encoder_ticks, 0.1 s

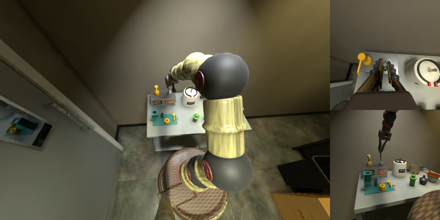R joints 8 -2 40 94 1 14 0, 681 -90 285, 55 -8 -83, -14 -99 0, 11. Torso joints 254. Camera 43 167 933, 52 -18 -83, -33 -94 0
2140,2022,2504,3115,2056,2210,2044,11,254

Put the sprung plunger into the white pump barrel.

2152,2067,2494,3069,2054,2215,2044,0,254
